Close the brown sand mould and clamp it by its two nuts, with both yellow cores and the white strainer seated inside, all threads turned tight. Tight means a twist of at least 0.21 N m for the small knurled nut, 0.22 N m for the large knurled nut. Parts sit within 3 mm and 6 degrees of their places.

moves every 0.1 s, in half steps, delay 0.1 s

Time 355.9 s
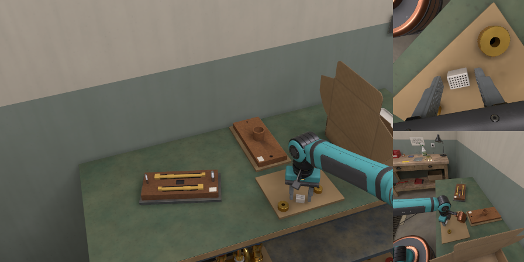C537 R568778505500600499402500522050

R502498499503500501475
hold
hold
R501498497500500500500
R499496498
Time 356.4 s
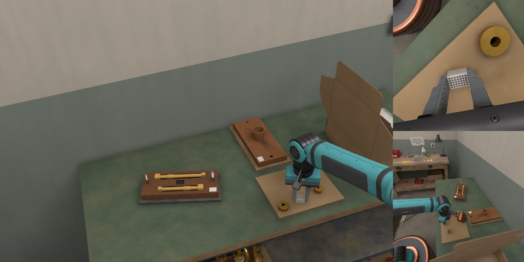C537 R568778505500600500402500522029

R499476498
R494452501
R471424505500498500500
R442408511500496500500
R407408518500494500500
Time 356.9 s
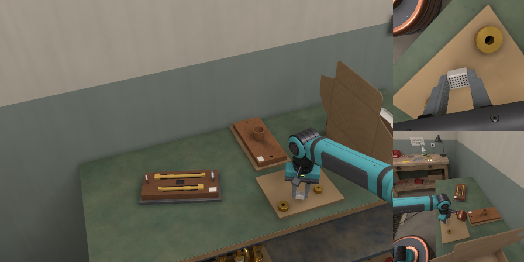C537 R567773505500600500402500522029

R382418522500494500500
R365432525500494500500
R355442528498492501500
R351450528498492501500
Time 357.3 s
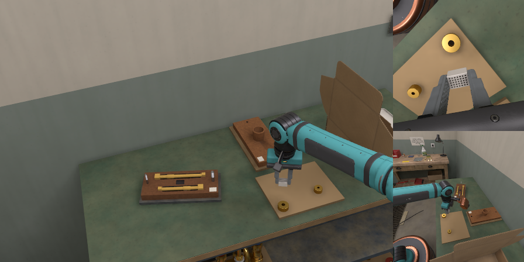C537 R547758509501600501402501518029

R351456528499492503500
R348460527501492502500
R349464529501492502500
R349468529500492500500
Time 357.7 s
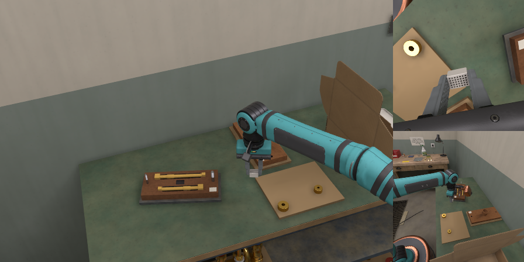C537 R522750514501600500401500514029

R348476532498492501500
R348486532498492501500
R349500533499492503500
R353520536501492502500
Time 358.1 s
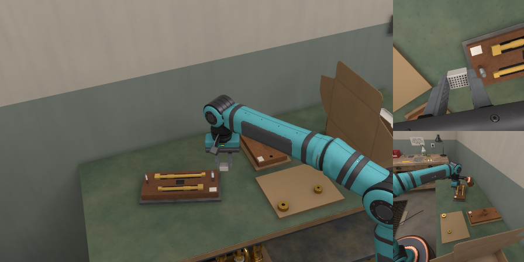C537 R500747518501600500400501510029

R358538538501494502500
R370554538501494502500
R387564535501494502500
R413570528
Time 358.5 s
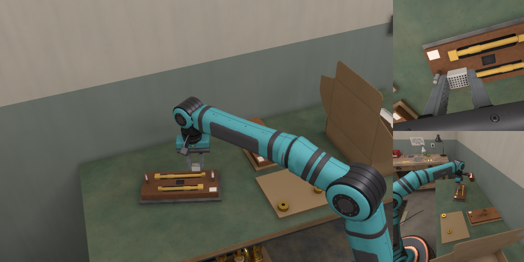C537 R476752524501600500400501506029

R437568519499496503500
R464560513
R482548508
R493530504500500500500
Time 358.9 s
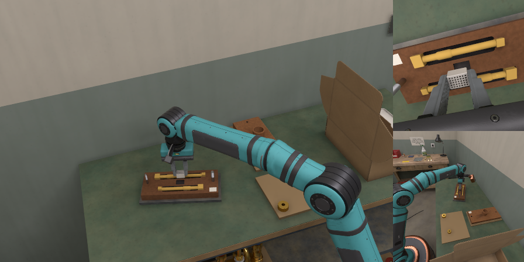C537 R463765529500600500400500503029

hold
R502502499
hold
hold
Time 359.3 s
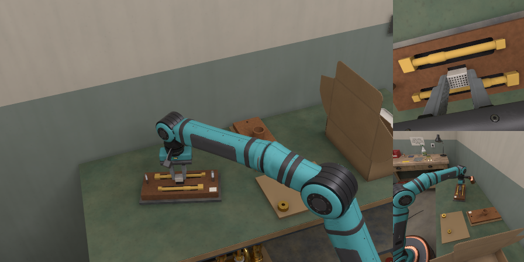C537 R462768529500600500400500503029

hold
hold
R504496500
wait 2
R504498500
R504502500
R504506500
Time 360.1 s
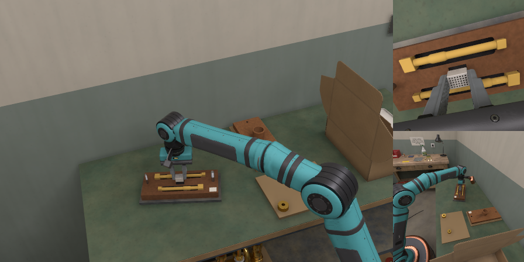C537 R462768529500600500400500503029

R503510501
R503510501
R502510499
R502508499
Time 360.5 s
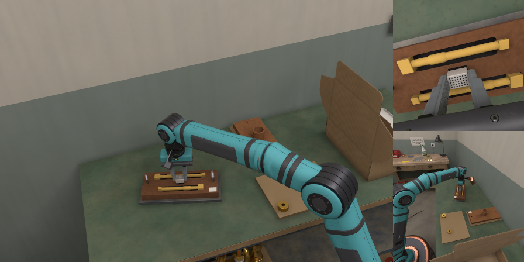C537 R462770529500600500400500503029

R502508499
R503508501
R503508501
R503506498
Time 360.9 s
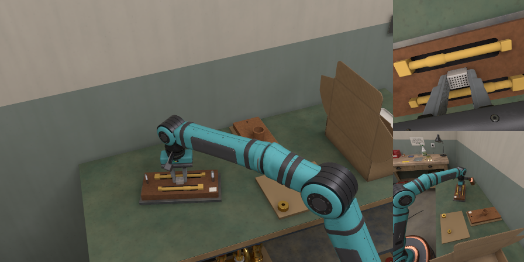C537 R462772529500600500400500503029

R503502498
hold
hold
R503498501500500500510
R503498501500500500508
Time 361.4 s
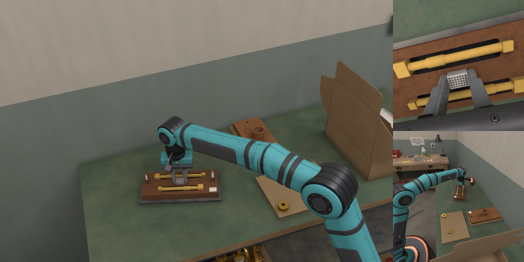C537 R462773529500600500400500503029

hold
R502496499
R502492499
R503474498
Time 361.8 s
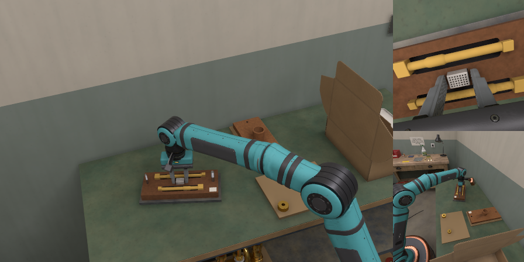C537 R462773529500600500400500503037

R508452502
R527424515500508500500
R549408535501516502531
R579410557500528500500
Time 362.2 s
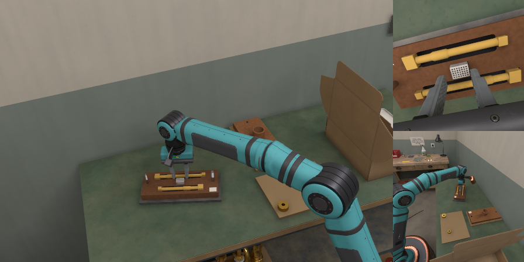C537 R465763531500600500400500506042

R602422572500536500500
R616442584500540500500
R622454588500542500500
R626466590500544500500
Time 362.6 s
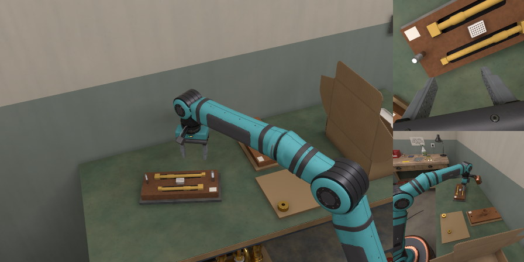C537 R482752544500600500404500527068

R628472591500544500500
R628478591502546499500
R629480593502544499500
R628484591501546497500
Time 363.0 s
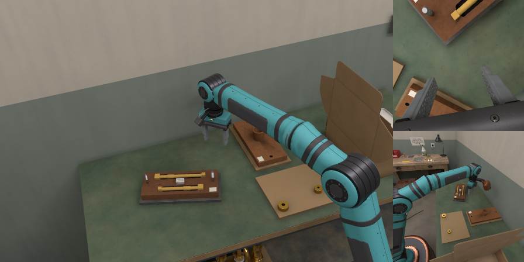C537 R503748559499600500414499551068

R629486593499544498500
R629492593500546500500
R627498592502544499500
R620512584502542499500
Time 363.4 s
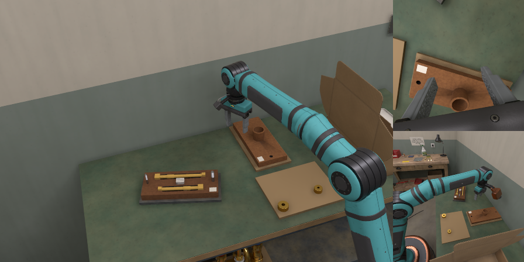C537 R521747573499600499428500569068

R609526577501538497500
R587542562499530498500
R565552546500522500500
R538552527502514499500
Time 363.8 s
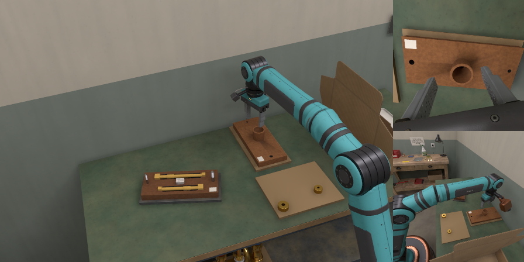C537 R539753586499600499445500583068

R521546513502508499500
R508528502
hold
hold
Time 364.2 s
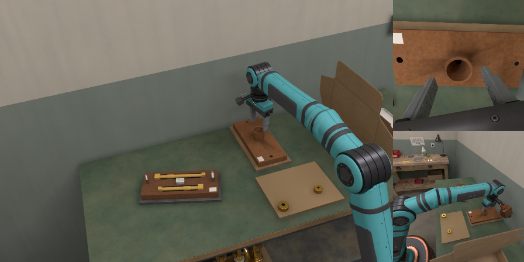C537 R542759588500600500448500585068

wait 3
R498498497
R495498496
hold
hold
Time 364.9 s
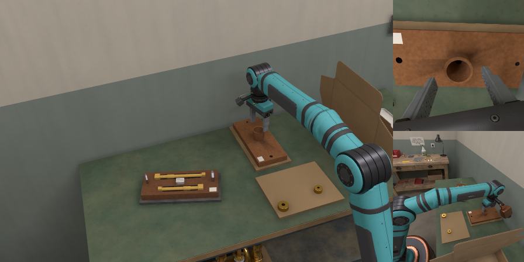C537 R542760588500600500448500585068

hold
hold
R499516498
R499534498
R499554498
